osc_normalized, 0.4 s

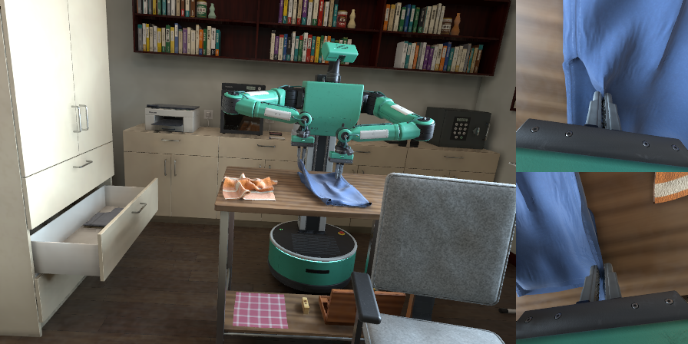R 394 -179 536, 1 0 -100, 1 -100 0, 9. L 443 10 476, 1 -1 -100, 2 -100 1, 3. Base. Camera 2075 -377 909, -97 -1 -26, -3 100 6

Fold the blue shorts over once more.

[0.001, -0.019, -0.112, 0.000, 0.000, 0.000, 0.87, -0.006, 0.099, 0.070, 0.011, 0.006, 0.000, 0.93, 0.000, 0.000, 0.000]
